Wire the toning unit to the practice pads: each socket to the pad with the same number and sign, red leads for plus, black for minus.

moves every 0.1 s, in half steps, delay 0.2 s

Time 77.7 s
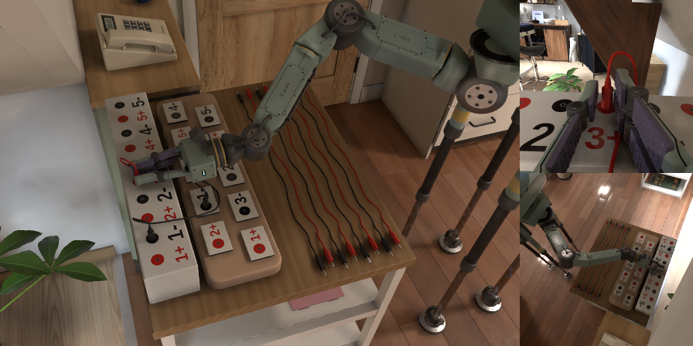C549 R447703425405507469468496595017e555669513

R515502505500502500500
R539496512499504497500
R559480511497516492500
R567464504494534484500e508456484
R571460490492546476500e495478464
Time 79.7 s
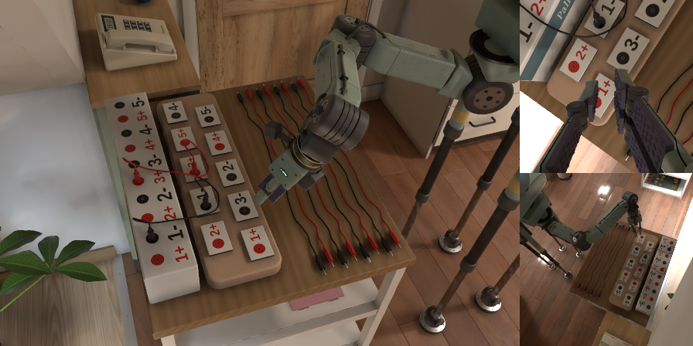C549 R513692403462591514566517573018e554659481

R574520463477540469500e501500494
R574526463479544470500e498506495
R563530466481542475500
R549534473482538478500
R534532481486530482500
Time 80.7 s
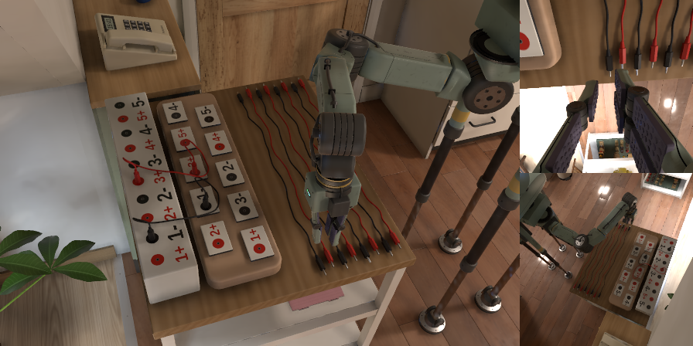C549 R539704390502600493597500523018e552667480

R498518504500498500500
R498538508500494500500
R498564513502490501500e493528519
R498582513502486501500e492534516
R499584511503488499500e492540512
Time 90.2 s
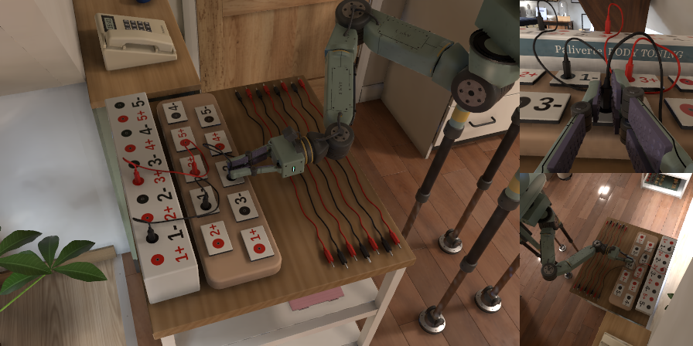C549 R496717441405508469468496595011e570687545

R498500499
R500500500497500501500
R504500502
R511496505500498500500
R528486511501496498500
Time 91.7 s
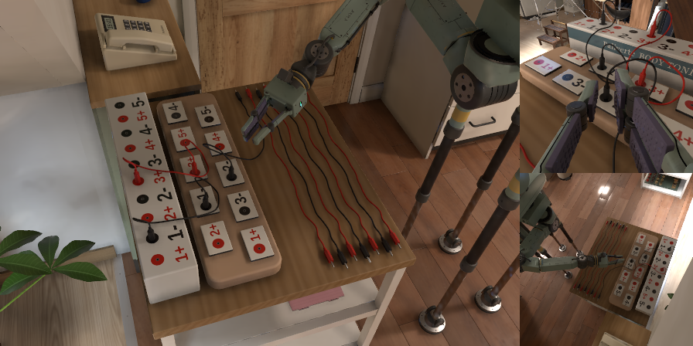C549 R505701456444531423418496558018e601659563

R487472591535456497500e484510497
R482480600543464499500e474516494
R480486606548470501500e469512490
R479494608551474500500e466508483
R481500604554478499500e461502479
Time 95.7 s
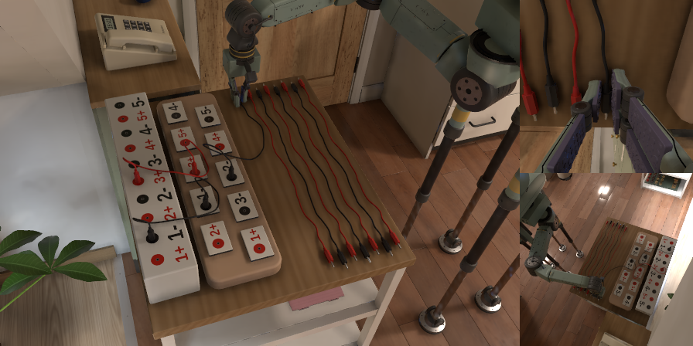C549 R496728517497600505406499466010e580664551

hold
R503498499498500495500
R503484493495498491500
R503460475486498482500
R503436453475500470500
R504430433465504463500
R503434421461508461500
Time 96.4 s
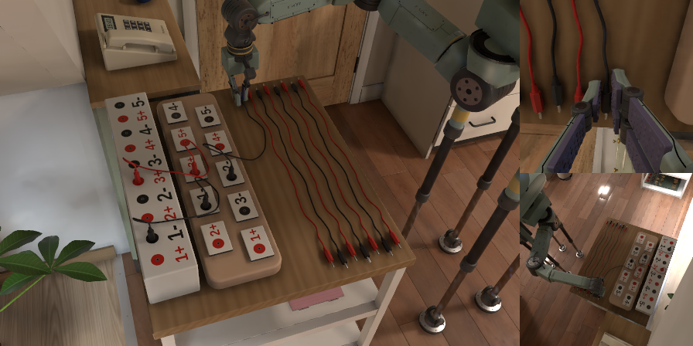C549 R497724515504600500406503465010e578664549

R503440417458512464500
R502444414458518468500
R501450416457524475500
R498454417456530481500
R496460422455534487500
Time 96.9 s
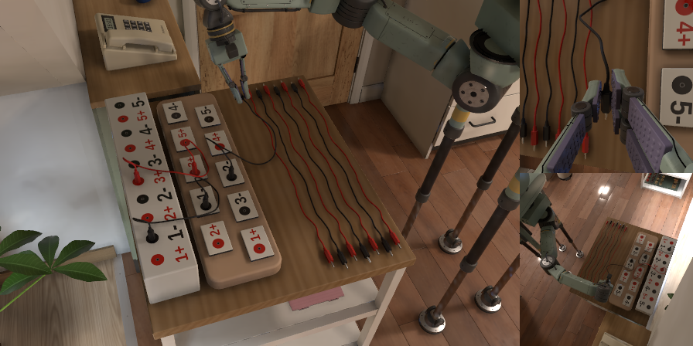C549 R498707495532588464407521469010e565668535

R493464423455538492500
R491466427457540497500
R489468430459540502500e543538563
R487470431460542509500
R486472433461544512500
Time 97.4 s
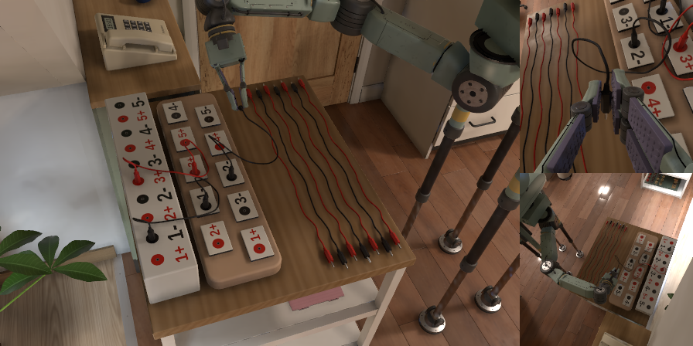C549 R496697474524563426403523488010e568677541

R483474434463544516500
R480476432467544517500
R478476431470544521500
R474478430473546524500
R471480426477548524500
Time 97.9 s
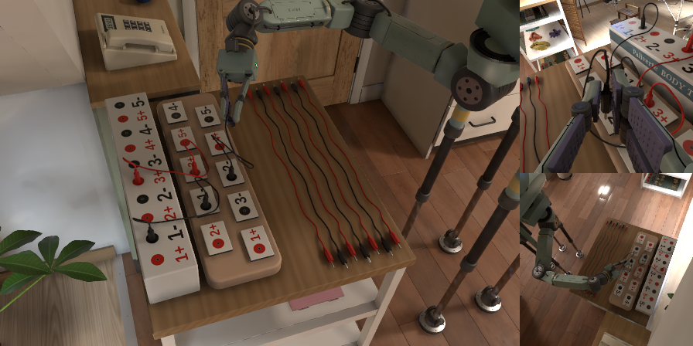C549 R492690456486535408403513520010e578688554

R470482425481546524500
R471484423486544524500
R471490428490540520500e475324437
R468490433494538517500e468330406
R455494432497542512500e456372381
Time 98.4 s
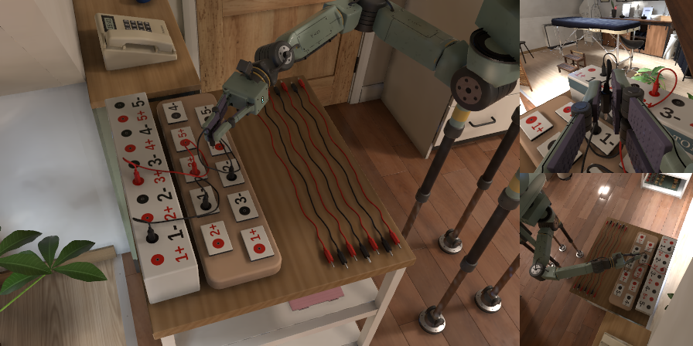C549 R484685437445511417417501555010e579678554

R443496417500548509500e438420358
R427506404502554505500e424474350
R415522410502552496500e420532359
R415542441500546491500e433564387
R425556490499536488500e456556425
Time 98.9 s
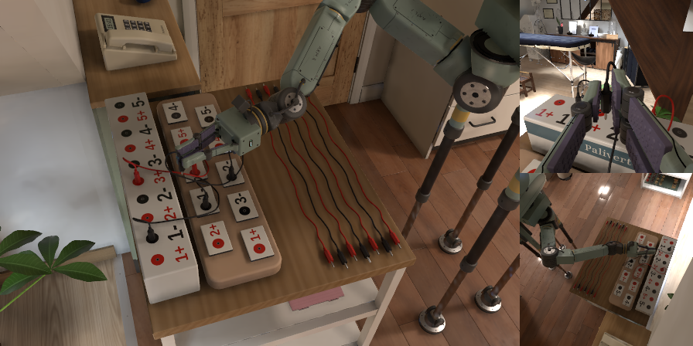C549 R470683415418501443443496582010e565652523

R442552523500526491500e479538465
R464536533e490526493
R484522523e497512505
R494508513e501504507
hold
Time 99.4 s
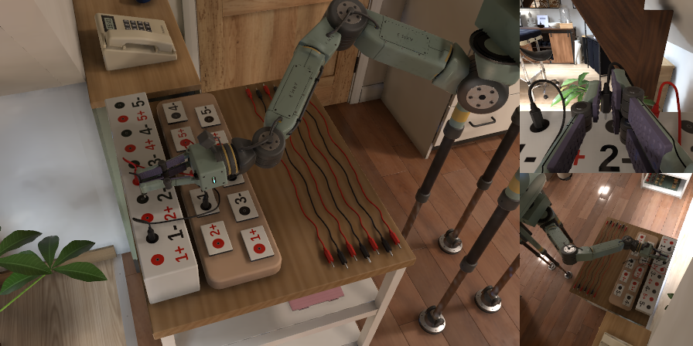C549 R453694412406508468468500595010e554664506

R500500500
hold
R500502500
R500506500502500501500
R500510500
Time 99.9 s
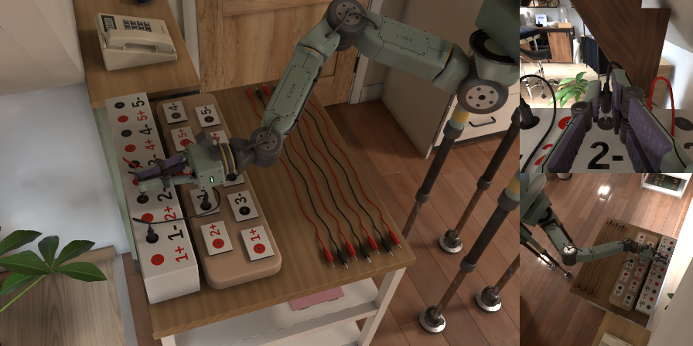C549 R452695413405508468468499595010e554665507

R499510502502500501500
R497508501
R496506500
R496506498
R498508499
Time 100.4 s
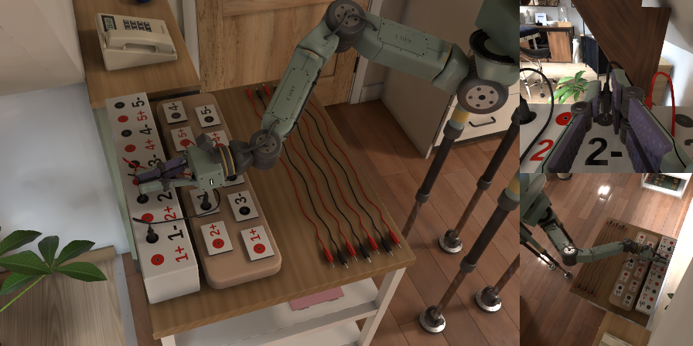C549 R452697413405508468468498595010e554666507

R500510500
R500512500
R500514500
R500518500
R500522500502500496500
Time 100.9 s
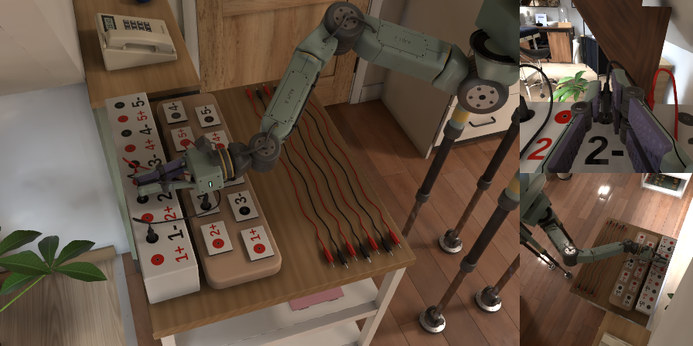C549 R452699413405507468468498595010e554668507

R500524500
R500524500502500496500
R500528500503500495500
R498532499
R498536499502502492500
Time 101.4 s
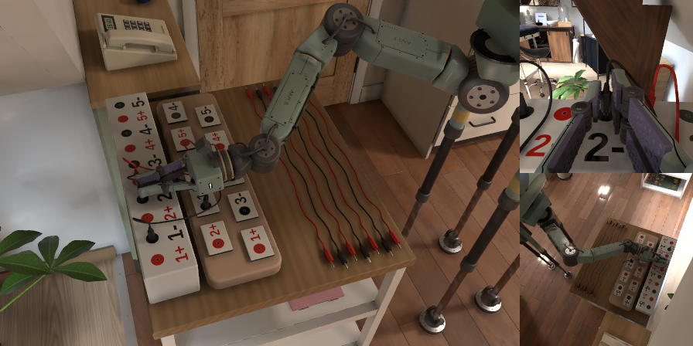C549 R452700413405507468468498595010e553669507

R498540499
R498544499502500492500
R498548499
R498550499504500491500
R498550499503500493500
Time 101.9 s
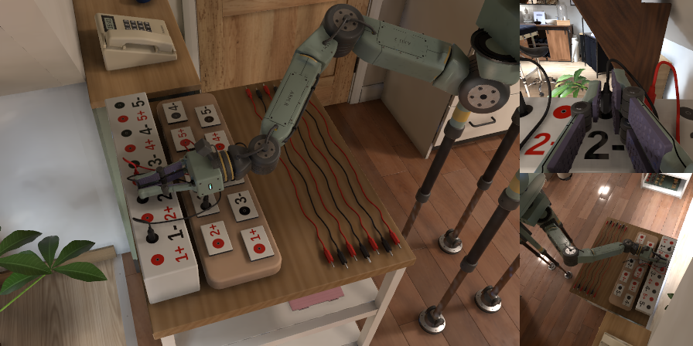C549 R452701413405509469469498595011e553669506

R496508498501500498500
R496506498500500496500
R498506499501500498500
R498506499
hold
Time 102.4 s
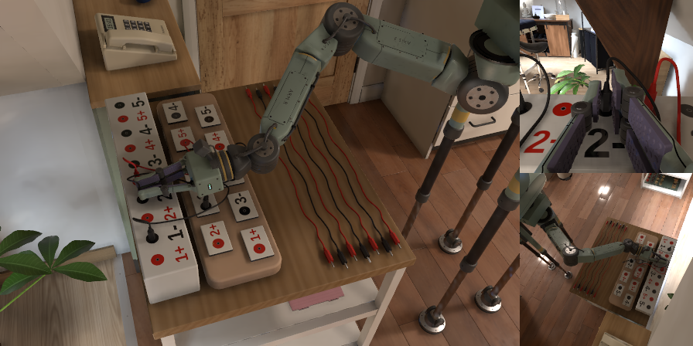C549 R451702413406511469469498595010e554668506

hold
R498502499501500498500
R498498499
hold
hold
R500498500500500500510
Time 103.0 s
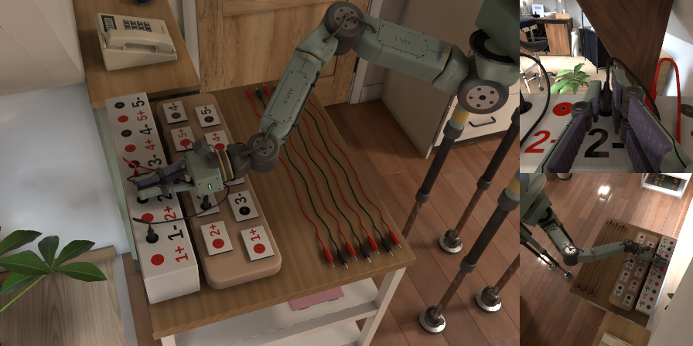C549 R451702413406512469469498595010e554667506

R500498500500500500507
hold
hold
hold
R504500502
R517496506
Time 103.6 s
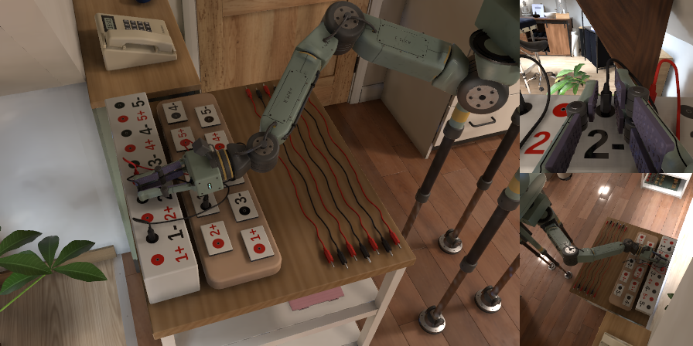C549 R451701413406512469469498595018e554667506

R537490511499502497500
R555480511496514489500
R564472506493530477500e506472492
R572470497492540467500e496494476
R575478492490542462500e492496461
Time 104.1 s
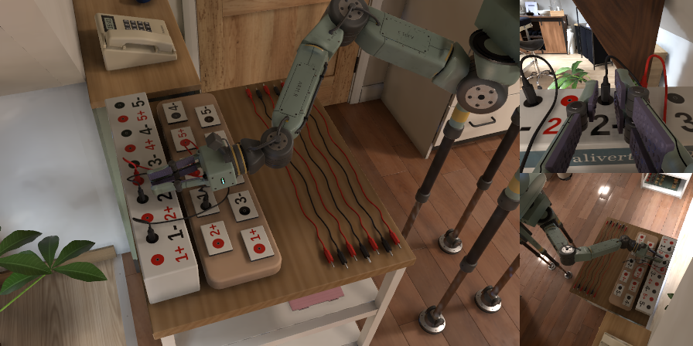C549 R460698415405516475475501597018e555663509

R580482486489542459500e494484444
R583484480487540458500e496480436
R585490477485538457500e498486437
R586496475483536456500e498492439
R585498472482532455500
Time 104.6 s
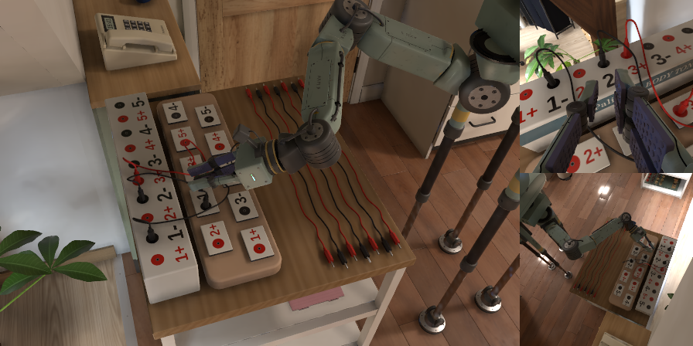C549 R480693412413548505513514598018e555659499

R587498471481530453500
R589502472479530452500e501496456
R592502471478530454500e502494459
R593500469477532456500e500506464
R593504469477532456500e496516467
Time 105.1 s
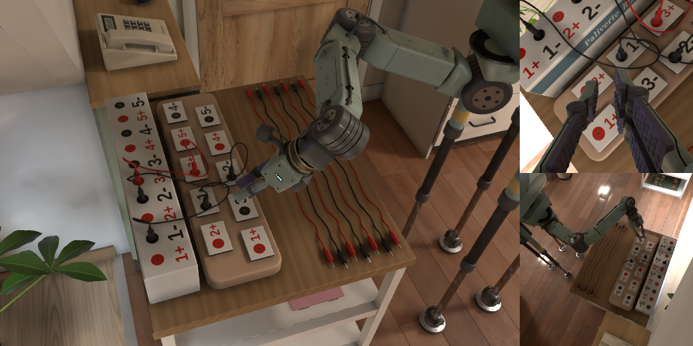C549 R503693405442580514546518587018e554658485

R594508468476534457500e500506478
R595510469477538460500e503498486
R597512469478542463500e499506488
R594520468479544465500e496512498
R584528470480544468500e494518504
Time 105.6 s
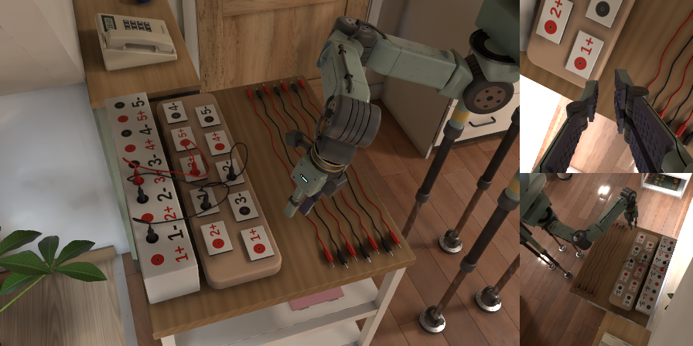C549 R527694397478597507575512564018e554659479

R570534476482540473500e490528511
R548534483485532481500e489530513
R527530491491522487500
R512518495495512493500
R504508497497506496500
